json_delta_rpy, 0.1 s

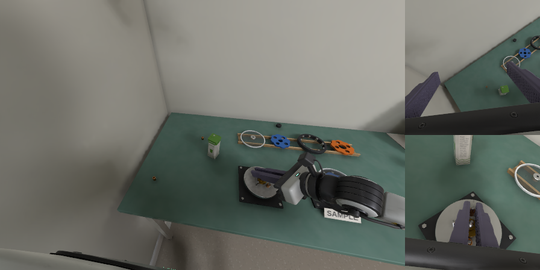R 445 -146 62, 52 52 -68, 71 -71 0, 11. L 586 184 602, 57 -31 -76, -48 -88 0, 128. Base. Camera 151 13 517, 71 11 -70, 16 -99 0

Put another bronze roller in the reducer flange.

{"right": {"grip": 0.20}}
